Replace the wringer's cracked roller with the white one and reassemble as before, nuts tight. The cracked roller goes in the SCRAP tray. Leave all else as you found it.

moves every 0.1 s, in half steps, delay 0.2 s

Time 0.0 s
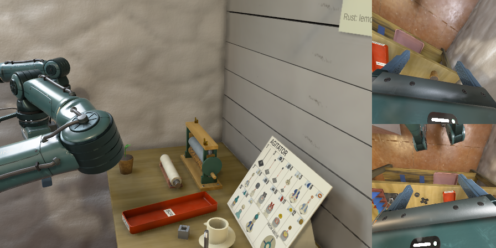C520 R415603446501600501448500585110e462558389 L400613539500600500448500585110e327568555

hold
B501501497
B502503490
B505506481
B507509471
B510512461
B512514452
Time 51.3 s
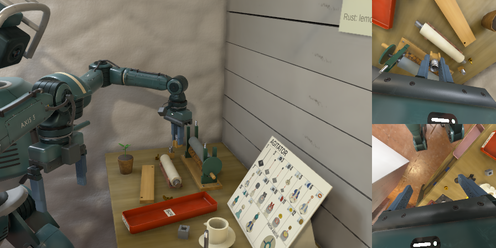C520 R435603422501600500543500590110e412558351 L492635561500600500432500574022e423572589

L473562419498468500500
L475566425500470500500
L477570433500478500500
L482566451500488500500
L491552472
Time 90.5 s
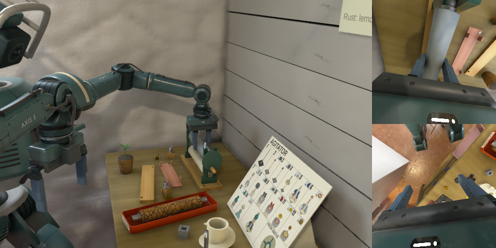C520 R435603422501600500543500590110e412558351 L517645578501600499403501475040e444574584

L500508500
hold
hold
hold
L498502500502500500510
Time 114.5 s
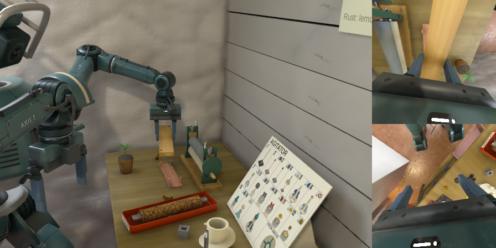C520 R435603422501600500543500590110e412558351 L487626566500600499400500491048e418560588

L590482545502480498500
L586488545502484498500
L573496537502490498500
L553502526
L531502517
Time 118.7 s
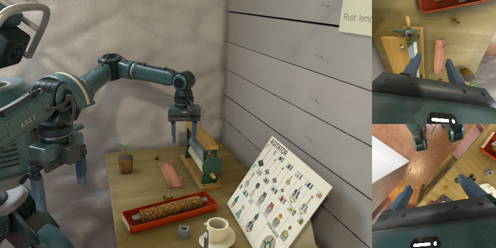C520 R435603422501600500543500590110e412558351 L497628548501600500400501498059e433566586

L459576430498530500500
L468586443498526500500
L476594457500518500500
L485586473500510500500
L493566486
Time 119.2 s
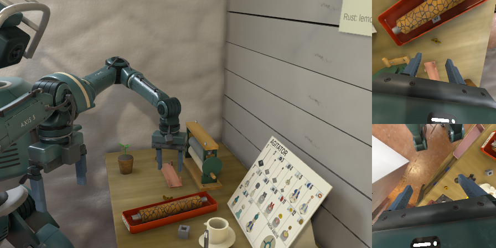C520 R435603422501600500543500590110e412558351 L486648529500600499403500525059e441570584

L498540496
hold
hold
hold
hold
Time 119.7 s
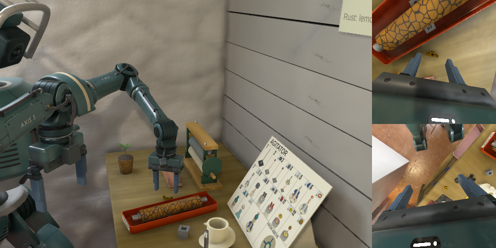C520 R435603422501600500543500590110e412558351 L484660527500600499404500527059e445574583

L504518500500500500489
L508536502
L506542502
L502534500
L500520500
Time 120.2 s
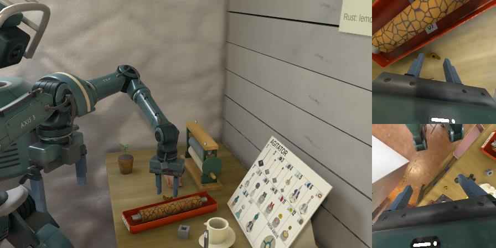C520 R435603422501600500543500590110e412558351 L485666527500600499404500527048e448576582

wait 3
L500500500500500500460
L500500500500500500460
L500500500500500500460
hold
L500500500500500500460
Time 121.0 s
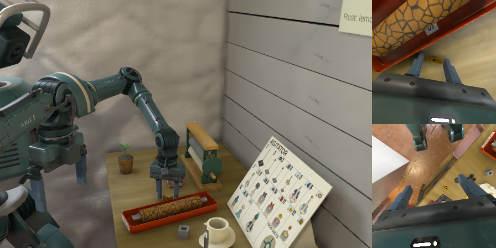C520 R435603422501600500543500590110e412558351 L485668527500600499404500527045e448577582

L500500500500500500464
hold
hold
L500488500
L500468502
L502444510
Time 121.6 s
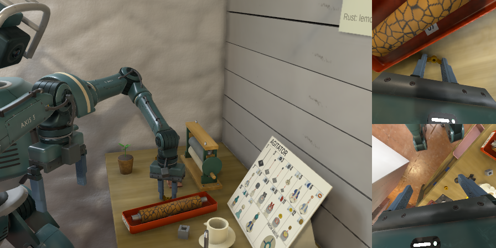C520 R435603422501600500543500590110e412558351 L485668527500600499404500527034e448577582

L507422520
L511412534500504500500
L516412549500514500500e449468516
L520420563500522502500
L523428573500526502500
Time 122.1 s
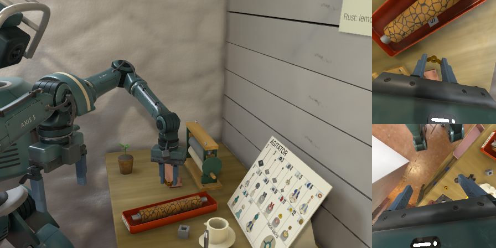C520 R435603422501600500543500590110e412558351 L487650532500600499404501529034e438568585

L525438579500526500500
L527444585500528500500
L529452589500528500500
L532458593502528500500
L530464595502528500500
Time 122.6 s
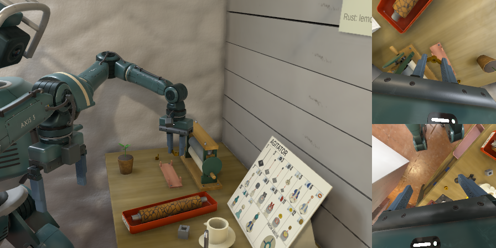C520 R435603422501600500543500590110e412558351 L494632553500600499414500551034e428563587

L530468595500528500500
L532470597500528498500
L532474597502528498500e514512499
L532476597502522500500e524522499
L532480599502514500500e536522497
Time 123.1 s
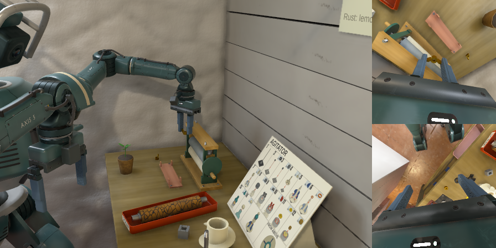C520 R435603422501600500543500590110e412558351 L503623578500600499430501571034e429563587

L532482597
L530484595
L525488581502502500500
L520492559
L513496536
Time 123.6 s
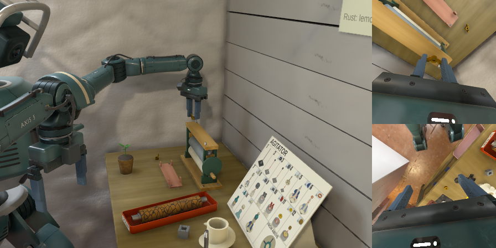C520 R435603422501600500543500590110e412558351 L511618604501600499436501577034e440569585

hold
hold
L500500500
hold
L500506500
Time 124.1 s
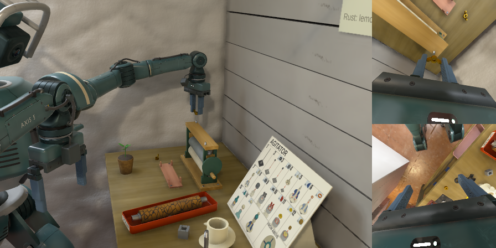C520 R435603422501600500543500590110e412558351 L513617611501600500437500578034e444571584

L500518500
L500526500
L500526500
L500522500
L500516500
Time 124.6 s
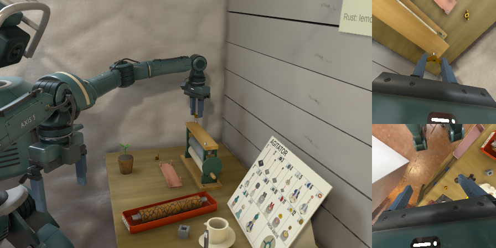C520 R435603422501600500543500590110e412558351 L513622611501600500437500578034e443571584

L500514500
L500514500
L500512500500524500500
L500506500500568500500
L500506500500600500500
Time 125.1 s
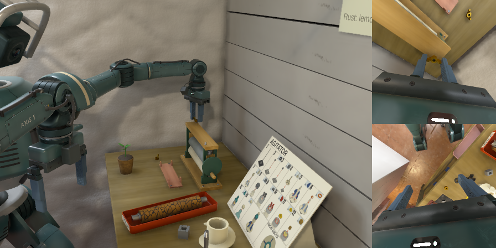C520 R435603422501600500543500590110e412558351 L513625611501600500442500581034e443571584

L500506500500612500500
L500506500500614500500
L500506500500614500500
L500506500500590500500
L500506500500546500500
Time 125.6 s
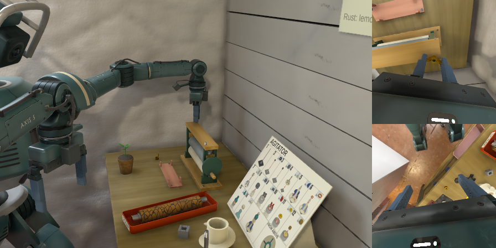C520 R435603422501600500543500590110e412558351 L513625611500600500534500594034e443571584

hold
hold
L500506500500502500514
hold
hold
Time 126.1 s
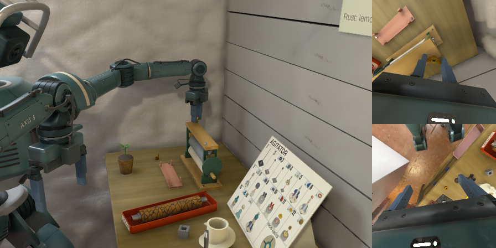C520 R435603422501600500543500590110e412558351 L513626611500600500552500585039e443571584

hold
L500498500
L500496500
hold
L494498504
L488498506
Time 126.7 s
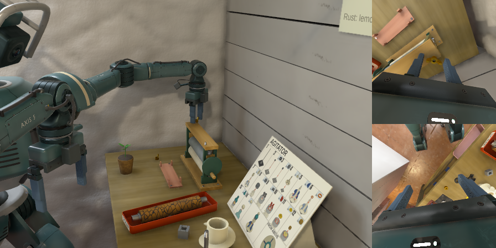C520 R435603422501600500543500590110e412558351 L513625611500600500553500585048e443571584

L482498509
L480500505
L482500493
L491500478500498500500
L515500473500490500500
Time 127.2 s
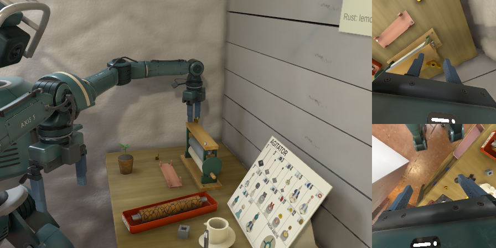C520 R435603422501600500543500590110e412558351 L509625612500600500553500585048e439568585

L535502475500484500500
L539502472500480500500
L529500471500478500500
L511500470500478500500
L497500464498480500500
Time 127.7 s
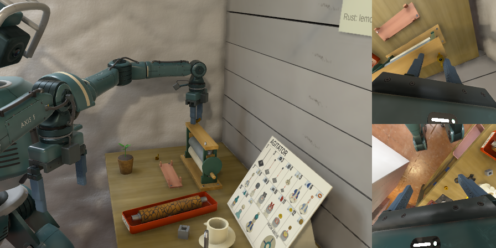C520 R435603422501600500543500590110e412558351 L515625605500600501542499591048e443571584

L483498477500480500500
L475498487500480500500
L468500503500478500500
L464500511498478500500
L473498523498478500500
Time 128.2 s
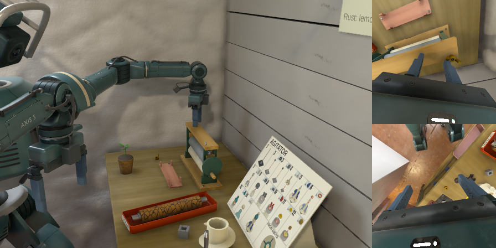C520 R435603422501600500543500590110e412558351 L512625599501600501524499597048e437567585

L491498528500478500500
L507502528500478500500
L517502527502478502500
L535500521502478500500
L548502508500480500500
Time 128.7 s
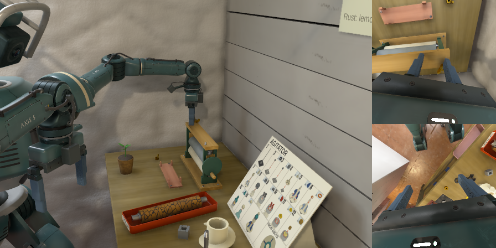C520 R435603422501600500543500590110e412558351 L509625605501600500504500600048e437567585

L546502498500480500500
L536504487500480500500
L523502477500478500500
L517500467500480498500
L501500466500480498500
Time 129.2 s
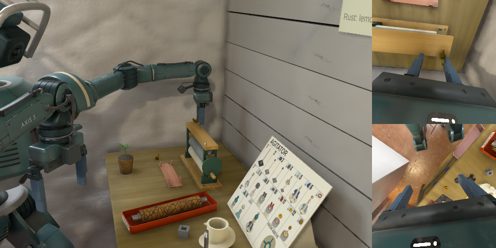C520 R435603422501600500543500590110e412558351 L518625606500600501484499599048e448574582

L481498479500480500500
L469498485500480500500
L466500491498478500500
L468500507498478500500
L481500521500478500500
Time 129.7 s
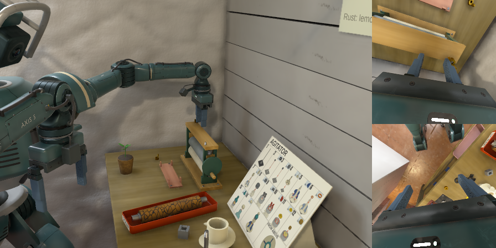C520 R435603422501600500543500590110e412558351 L516626600501600501466499594048e441569584

L491500528500478502500
L501500534500478502500
L521500535500478500500
L539500534502478500500
L541504520500480500500
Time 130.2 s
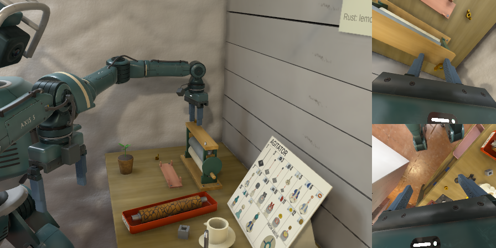C520 R435603422501600500543500590110e412558351 L513625606500600500448500585048e442570584

L534504507500480500500
L530502491500480500500
L525502479500480500500
L515500471500480498500
L501500468502480498500
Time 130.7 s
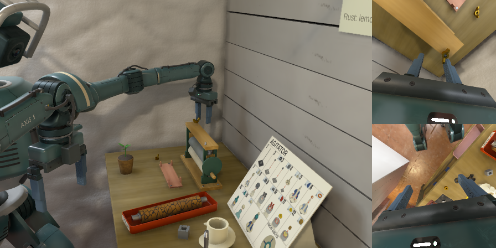C520 R435603422501600500543500590110e412558351 L522626609500600500432500573048e454578579

L483500469500478500500
L473498477500478500500
L470500493498478500500
L472500509498480500500
L477500517500488500500
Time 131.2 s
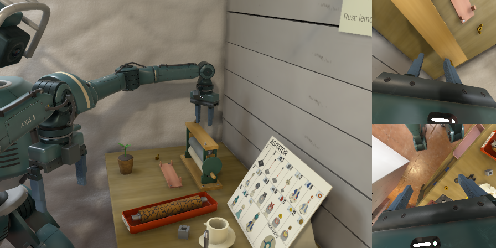C520 R435603422501600500543500590110e412558351 L519626602501600501419500559048e445572583

L481498521
L489498518
L495500514
L490500512
L483500515e486498505
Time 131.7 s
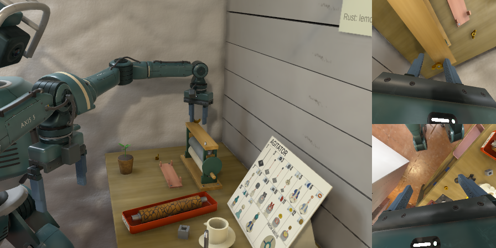C520 R435603422501600500543500590110e412558351 L515626606501600500415500553048e442569584

L491500518
L505500522
L509502516
hold
hold
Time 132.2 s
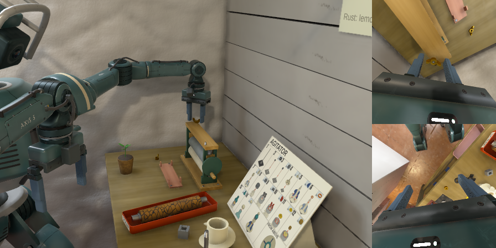C520 R435603422501600500543500590110e412558351 L513626610501600501415500553048e443571584

hold
L500500500500500500460
L500500500500500500460
L500500500500500500460
L500500500500500500463
L500500500
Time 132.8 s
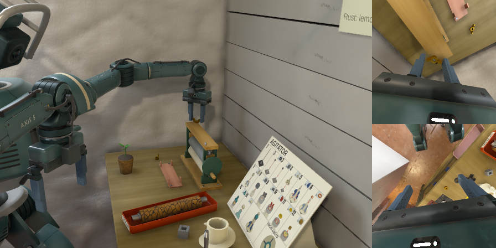C520 R435603422501600500543500590110e412558351 L513626611501600501415500553035e443571584

hold
L500500500500506500500
L500500500500544500500
L500500500500586500500
L500500500500606500500
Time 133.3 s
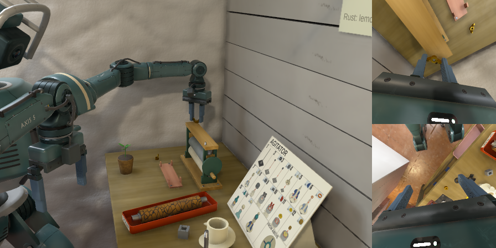C520 R435603422501600500543500590110e412558351 L513626611501600501422500563034e443571584

L500500500500602500500
L500500500500566500500
hold
hold
hold
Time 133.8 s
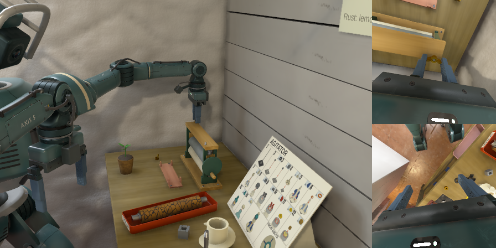C520 R435603422501600500543500590110e412558351 L514626611501600501479500598034e443571584

L500500500500544500500
L500500500500582500500
L500500500500564502500
L498500500500524502500
hold
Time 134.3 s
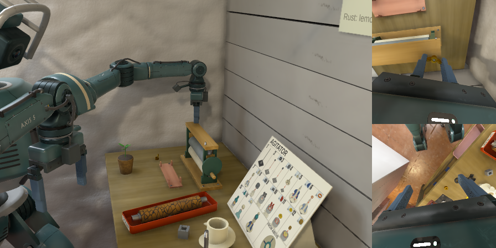C520 R435603422501600500543500590110e412558351 L514626611501600500517499598034e443571584

hold
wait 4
L498500500500544500500
L498500500500582500500
L498500500500564500500
L498500500500526500500
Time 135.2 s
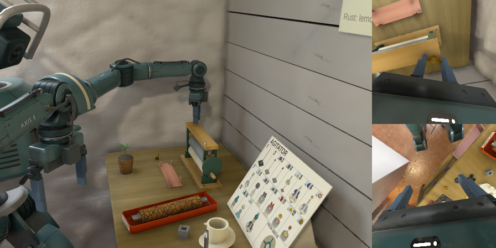C520 R435603422501600500543500590110e412558351 L514626611501600500539499592034e443571584

hold
hold
L498500500500544500500
L498500500500582500500
L498500502500564500500
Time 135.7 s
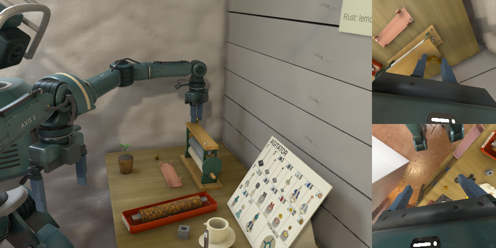C520 R435603422501600500543500590110e412558351 L513626611501600500559499581034e443571584

hold
hold
hold
L498500502500544500500
L498500502500582500500
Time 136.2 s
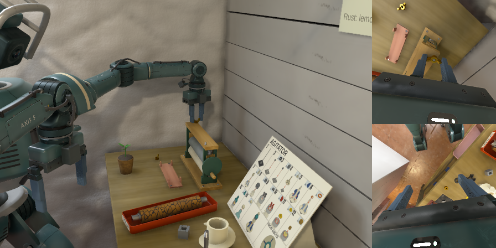C520 R435603422501600500543500590110e412558351 L513626610501600500584499555034e443571584

L498500502500564500500
L498500502500526500500
hold
hold
L498498502500546500500
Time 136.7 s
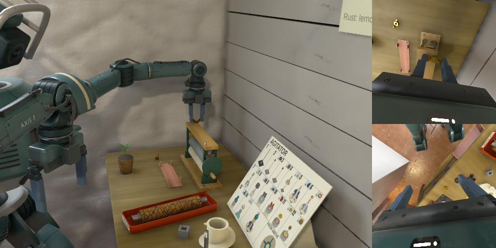C520 R435603422501600500543500590110e412558351 L513626610501600500598499518034e443571584

L498498502502582500500
L498500502502564500500
L498498502502528500500
hold
hold
